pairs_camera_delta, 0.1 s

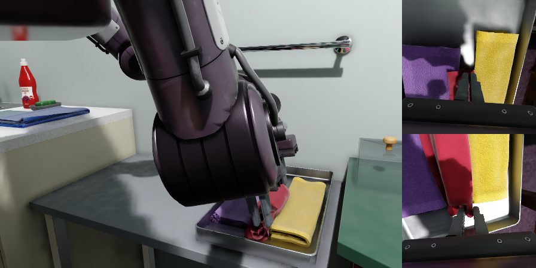R 130 182 633, 24 96 14, 82 -12 -56, 15. L 222 127 820, 26 95 18, 84 -12 -53, 3. Base. Camera 1104, -4 -97 -25

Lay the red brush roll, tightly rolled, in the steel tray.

R: position x=+0 y=+0 z=+0 rotation rx=+0.1 ry=+0.0 rz=-0.1 | L: position x=+0 y=+0 z=+0 grip=-2 | base forward=+0 left=+0 turn_left=+0.0
